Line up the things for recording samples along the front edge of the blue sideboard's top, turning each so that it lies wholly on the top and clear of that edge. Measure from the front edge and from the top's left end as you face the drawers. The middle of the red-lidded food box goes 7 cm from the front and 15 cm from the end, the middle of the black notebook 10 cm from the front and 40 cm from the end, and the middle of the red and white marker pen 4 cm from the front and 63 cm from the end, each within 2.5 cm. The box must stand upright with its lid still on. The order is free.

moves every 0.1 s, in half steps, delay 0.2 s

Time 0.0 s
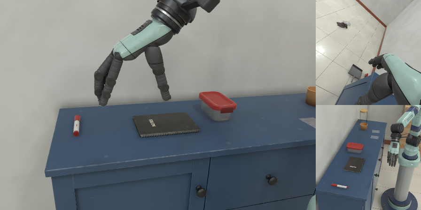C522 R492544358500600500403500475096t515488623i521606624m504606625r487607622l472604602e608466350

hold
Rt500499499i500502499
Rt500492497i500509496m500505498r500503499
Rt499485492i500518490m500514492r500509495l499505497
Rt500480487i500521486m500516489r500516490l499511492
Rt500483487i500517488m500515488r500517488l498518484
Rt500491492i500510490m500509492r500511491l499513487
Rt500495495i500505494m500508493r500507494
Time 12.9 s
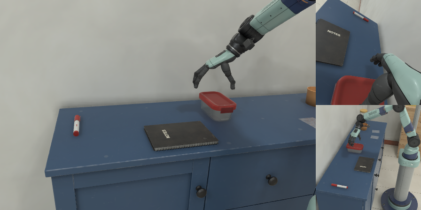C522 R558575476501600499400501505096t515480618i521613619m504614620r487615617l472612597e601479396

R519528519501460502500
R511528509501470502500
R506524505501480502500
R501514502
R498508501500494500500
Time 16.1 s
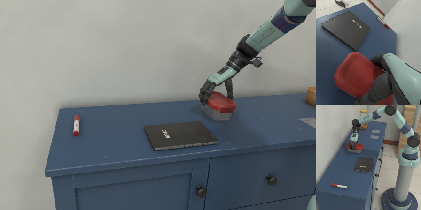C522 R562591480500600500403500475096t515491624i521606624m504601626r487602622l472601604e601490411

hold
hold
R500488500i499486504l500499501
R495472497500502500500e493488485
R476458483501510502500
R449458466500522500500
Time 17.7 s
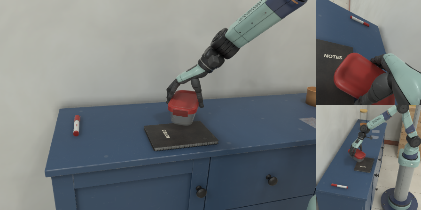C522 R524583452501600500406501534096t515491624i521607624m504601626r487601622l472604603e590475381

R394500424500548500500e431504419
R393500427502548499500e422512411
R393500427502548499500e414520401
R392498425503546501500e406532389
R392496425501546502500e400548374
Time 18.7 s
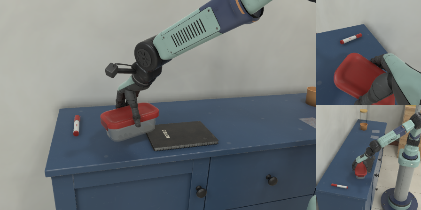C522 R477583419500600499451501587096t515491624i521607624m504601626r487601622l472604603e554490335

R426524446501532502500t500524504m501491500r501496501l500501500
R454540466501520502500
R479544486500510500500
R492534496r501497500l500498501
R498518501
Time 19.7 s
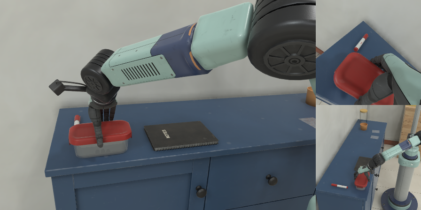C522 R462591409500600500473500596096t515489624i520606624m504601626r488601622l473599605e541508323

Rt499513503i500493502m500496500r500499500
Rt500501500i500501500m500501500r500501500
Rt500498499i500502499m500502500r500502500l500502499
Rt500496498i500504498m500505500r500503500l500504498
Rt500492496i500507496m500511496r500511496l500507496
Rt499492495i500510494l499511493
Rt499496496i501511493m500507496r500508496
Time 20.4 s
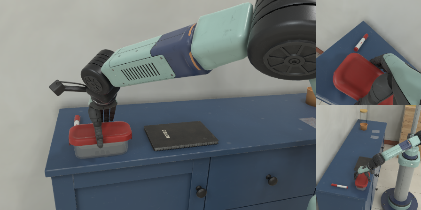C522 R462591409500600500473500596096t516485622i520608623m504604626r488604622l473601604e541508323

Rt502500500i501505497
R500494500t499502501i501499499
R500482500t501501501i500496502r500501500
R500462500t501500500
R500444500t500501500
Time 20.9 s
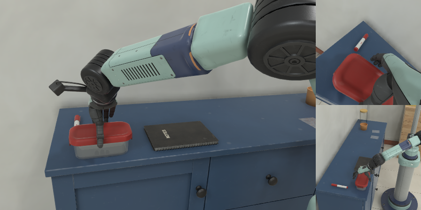C522 R462590409500600500473500596096t515480619i521615619m504613621r488613618l472611598e542508323

R500438500t499500500
R500446500
R500464500
hold
hold
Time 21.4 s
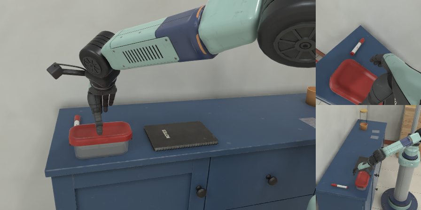C522 R462579409500600500473500596096t515481619i521613620m504613621r488614618l472611598e545503324

hold
hold
Rt500501501i499499501m500493501r500498500
Rt500503502i497497502m500467498r500477503l501493504
Rt500505503i495494502m501443480r500445491l503463509
Rt500506503i495493502m502442459r502432461l506434490
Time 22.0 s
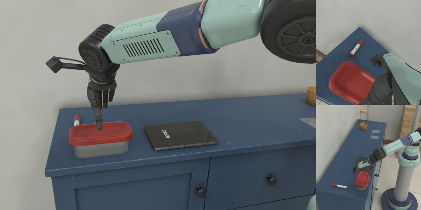C522 R462578409500600500473500596096t515481620i520612621m504602622r488608619l472609599e545503324

Rt500505502m502465461r502454450l506439461
Ri499499501r502482460l506468455
Rl502494471
Rm500499494
Rr500500498
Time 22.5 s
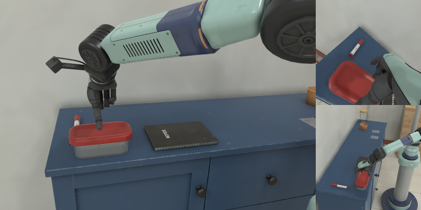C522 R462578409500600500473500596072t515488623i515606623m506544579r490540568l478539563e545503324

Rl500500499
Rr500500499l500500499
hold
R498500501500498500500t500515502i500491502
R495500506500494500500t500517500i500488502
R490502514499486498500t500516497i500486500
R484504524499478498500t500511490i500488494
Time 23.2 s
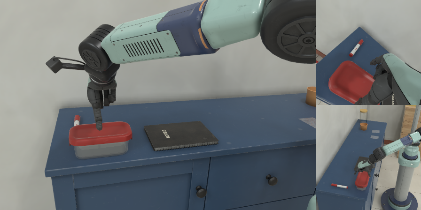C522 R462578409500600500472500596062t515495624i515601625m506543575r490540566l479539560e545503324

R478506530501468497500t501511484i500488487
R473506536501462497500t501509486i501488483
R468506539501456496500t501511491i501490488
R467508542501454496500t500509497i501491495
R468508544501454497500t500503499i500497498m500500499r500500499
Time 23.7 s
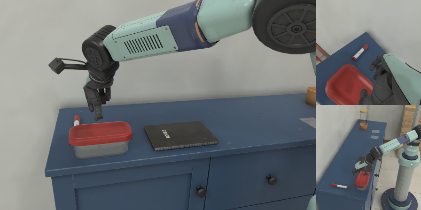C522 R458579414502600501453500588030t516516608i516578610m506543575r490540566l479539560e544500335

R468508544502456499500t500499500i500498500m500500499r500501500
R470506543502456499500t500501500i500498500m501500500r500501500
R469508541501456497500m500500501r500500501
R469506541503454497500t500502499i500497499m500500499r500500499
R470508543504454499500t500501500i500499500m499500500r500499500
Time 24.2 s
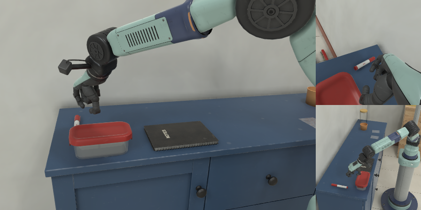C522 R451580424504600504426500567021t516521606i517572608m506543574r490541566l479539560e544499353

R470508543504454499500t500503499i500497499m500500499r500500499l500500499
R470508543502454499500t501500501i500501501m500500501r500500501l501500500
R469510541502454499500l501500500
R469510541502454499500
R470516539504456499500
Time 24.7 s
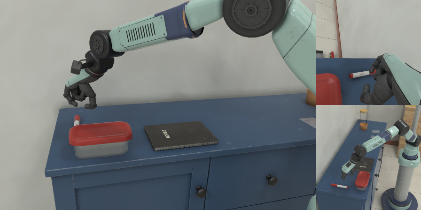C522 R444582433504600508407501537017t517524606i517570607m506543574r490540566l479539559e544504373

R472520538504456501500
R475526535503456501500
R479534532503454501500
R481544527503456501500
R486552521503460501500
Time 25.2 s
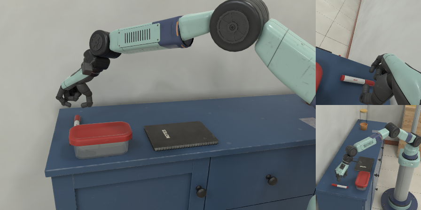C522 R437586442501599511400501504019t517523607i517571608m506543574r490540567l479539560e543517390

R490554516503466501500
R494548508503474501500
R497536503503482501500
hold
hold
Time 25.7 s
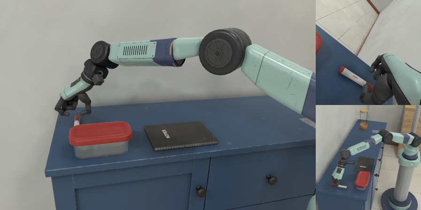C522 R434596445497599514403500477019t517523607i517571608m506543574r490540567l479539560e541531398

R500500500
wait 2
R500508500
R500518500
R502528499
R502532499t500505500i500495500
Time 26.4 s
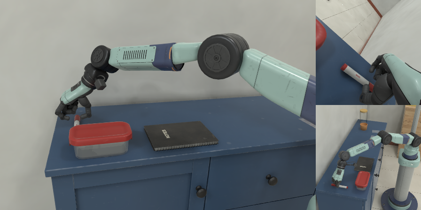C522 R434599445496599514403500475019t517523607i517571608m506543574r490540567l479539560e541532398

R502532499t499503499i500497499m500500499r500500499
R500528500500498500500t500504500i500496500m500500499
Rt500501499i500498499
R500508500t500502500i500498500m500500501
Rt500500499i500497499m500501500
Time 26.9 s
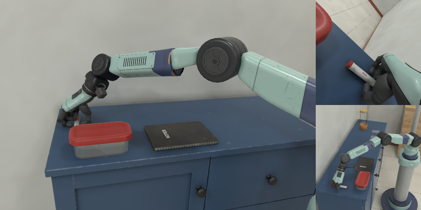C522 R434605445496599514403500474013t517527607i517567608m506543574r490540566l479539559e541534399

Rt500503498i501495498m500500497r500500497l500500498
Rt500506498i501493498l500500497
Rt501506498i501493498m500500497r500500497
Rt501505499i501494499m500500497r500500497l501500497
Rt501505499i501495499m500500497r500500497
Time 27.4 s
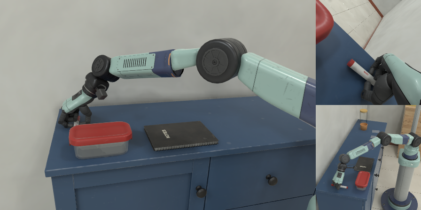C522 R434606445496599514403500474005t517532605i518561606m506543571r490540563l479539557e541534399

Rt501505499i501495499m500500497r500500497l501501498
Rt501506498i501494498m500500497r500500497l500500498
R500500500t501506498i501493497m500500497l500500498
Rt500506498m500500497r500501497l500500498
Rm500501498
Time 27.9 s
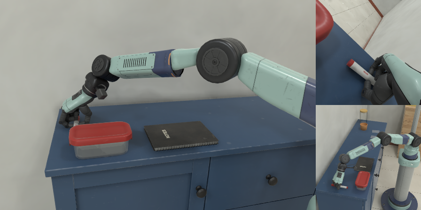C522 R434605445496599514403500474003t518533605i519560607m506543566r490540559l479539553e541534399

R500498500
R500486500m500501499r499501499l500501499
R502466499
R508436500500498500500
R520414498500494500500r500502499l500501499
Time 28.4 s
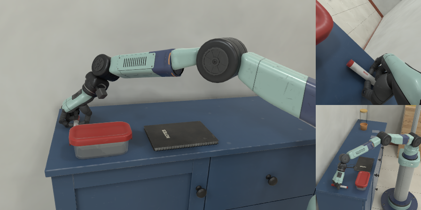C522 R435603445496599514403500474004t517533606i518560607m506545563r490541557l479541551e541533399

R549406497500486500500
R580414494498476501500e559396502
R608440491498468501500
R624466488497462499500
R632488486499460498500
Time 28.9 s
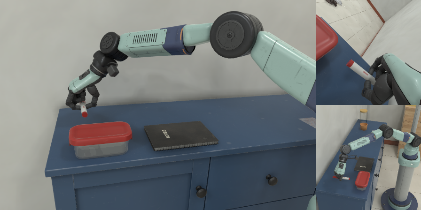C522 R446585444494599513407500462004t517533606i518560607m506545563r490543556l478542551e551514399

R634496485499458498500
R636500486500458500500
R637500488498458501500
R636500486497458499500
R636502486497458499500
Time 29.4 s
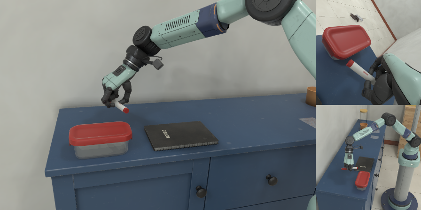C522 R476584441490599512423500436004t517533606i518560607m506545563r490543556l478542551e570498403

R636502486497458499500
R637502488497458499500
R634500487499458498500
R634500487499458498500
R634500487499458498500
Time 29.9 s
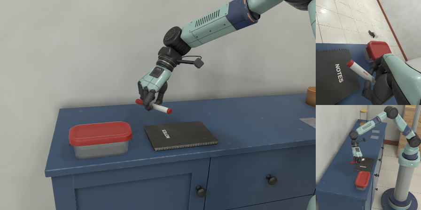C522 R505584438488599508447500415004t517533606i518560607m506545563r490543556l478542551e586489404

R637502488497458499500
R637502488497458499500
R636502486497460499500
R634500487499458498500
R634500487499458498500
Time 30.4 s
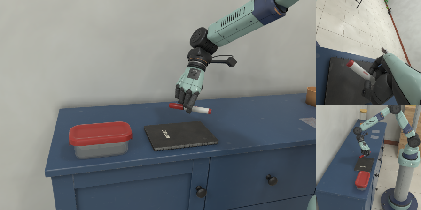C522 R535584436486599504476500403004t517533606i518560607m506545563r490543556l478542551e598483401

R635500489499458498500
R637502488499458498500
R632514488499460498500
R626532488499462498500
R606562490497468499500
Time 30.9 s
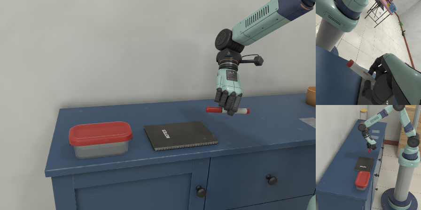C522 R564584433486599500507501400004t517533606i518560607m506545563r490543556l478542551e608478396

R582586493497474499500e532524542
R549592495e530534556
R525580499500492500500e523534552
R508558500e512526538
R502538499e508520527
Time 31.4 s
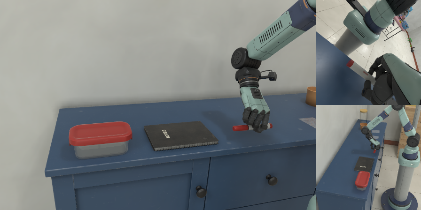C522 R581600431486599496524500403004t517533606i518560607m506545563r490543556l478542551e613482403

R500520500e509512514
hold
hold
hold
Rt500505498i501494498
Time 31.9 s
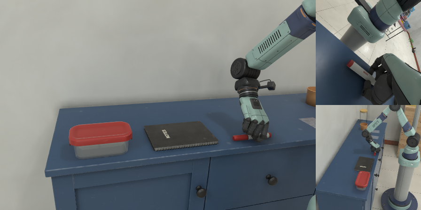C522 R581605431486599496525500403004t517533606i518560607m506545563r490543556l478542551e615485407

Rt500502499i500498499
Rt500499500i500501500
Rt500496500i500503499
Rt500494500i500504499
Rt500492499i499509500m500499505r500498504l500499503
Rt500493501m500498507r500499504
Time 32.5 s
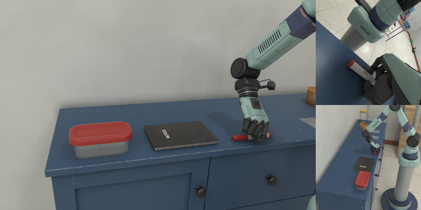C522 R581605431486599496525500403008t517531606i518562607m506545563r490543556l478542551e615485407

Rt500496501i499505501m500498507r500498507l501498506
R500498500m500500506l501499503
R500488500m500501504r500500504l500500502
R500474500m500501503r500500502l500500502e515492489
R500452500r500500502e532486482
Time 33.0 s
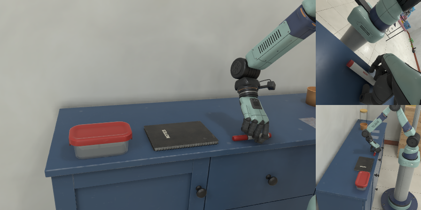C522 R581605431486599496525500403018t517523607i517571608m506543572r490540563l479539556e615485406

R500432500t499495500i499506500e545484475
R501412502t497488506i498512506r500500502l500500502e535474459
R501400502t498490505e519468448
R500402500i499506504e506466446
R500414500t499498501
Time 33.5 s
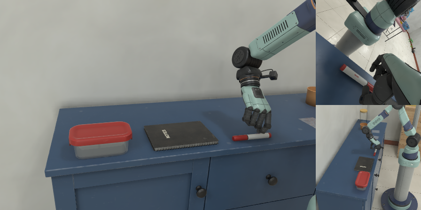C522 R581592431486599497525500403031t516516610i515579611m506544574r490541566l478539559e622480399

R499436498l501500500
R500454500t500499501
R500476500
R500490500
hold
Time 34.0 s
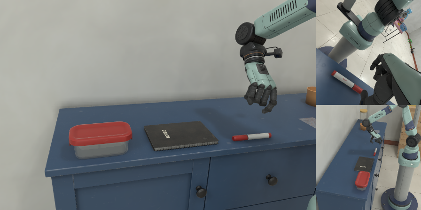C522 R581576431486599497525500403036t515511612i515582613m506544574r490541566l479539559e622476391

hold
hold
hold
hold
hold
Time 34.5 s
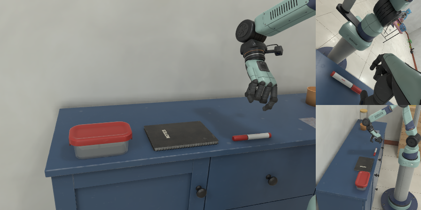C522 R581575431486599496525500403037t515511613i515582613m506544574r490541566l479539559e622476391

hold
hold
hold
hold
hold
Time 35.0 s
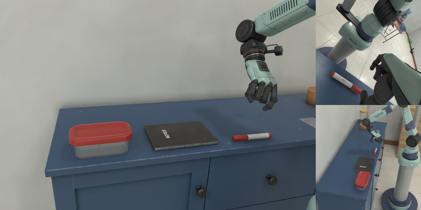C522 R581575431486599496525500403037t515511613i515582613m506544574r490541566l479539559e622476391

done
